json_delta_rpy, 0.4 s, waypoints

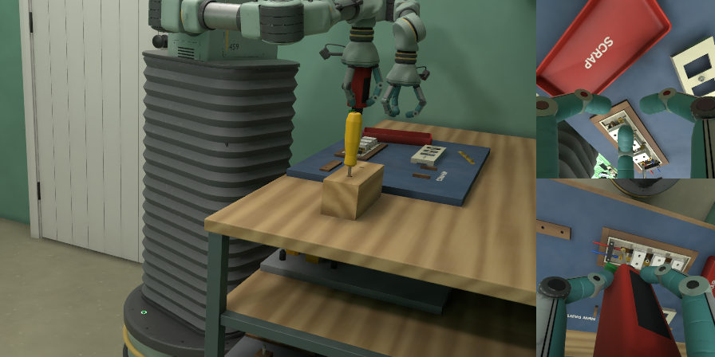R 424 99 963, 0 6 -100, -6 100 6, 37, tips 0 -23 144, 25 12 146, -27 11 146. L 425 312 903, 0 0 -100, 95 32 0, 34, tips 0 25 133, 22 -13 132, -22 -12 133. Base. Camera 1322 -1196 1180, -65 71 -27, 72 69 6

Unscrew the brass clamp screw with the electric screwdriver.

{"right": {"position": {"x": 1.5, "y": 0.7, "z": 10.9}, "rotation": {"roll": 0.1, "pitch": 0.0, "yaw": 0.1}, "grip": 0.16, "thumb": {"thumb_x": 0.0, "thumb_y": 24.5, "thumb_z": -13.0}, "index": {"index_x": -35.6, "index_y": -18.0, "index_z": -23.0}, "middle": {"middle_x": 38.4, "middle_y": -18.2, "middle_z": -24.9}}, "left": {"position": {"x": 0.8, "y": 0.3, "z": -0.6}, "thumb": {"thumb_x": 0.0, "thumb_y": -0.2, "thumb_z": 0.0}, "index": {"index_x": 0.2, "index_y": -0.2, "index_z": 0.1}, "middle": {"middle_x": 0.3, "middle_y": -0.1, "middle_z": 0.0}}}
